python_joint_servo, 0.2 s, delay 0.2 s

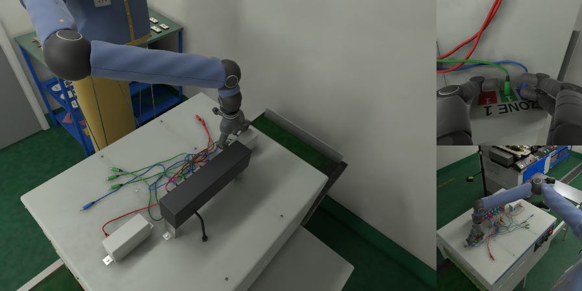R joints 94 21 -104 85 -64 11 63, 853 27 26, -1 26 -97, -3 97 26, 38, tips 0 -30 159, 15 28 160, -15 33 160. Torso joints 933. Base. Camera 1302 -660 887, -41 54 -74, 73 68 9
arm.servo_j([1.635, 0.373, -1.815, 1.477, -1.123, 0.196, 1.107])
arm.gripper.move(0.038)
arm.move_thumb(0.000, -0.030, 0.159)
arm.move_index(0.015, 0.028, 0.160)
arm.move_middle(-0.015, 0.033, 0.160)
torso.move(0.933)
base.move(0.000, 0.000, 0.000)

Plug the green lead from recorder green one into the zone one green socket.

arm.servo_j([1.687, 0.366, -1.835, 1.507, -1.151, 0.243, 1.038])
arm.gripper.move(0.035)
arm.move_middle(-0.015, 0.028, 0.160)
torso.move(0.932)
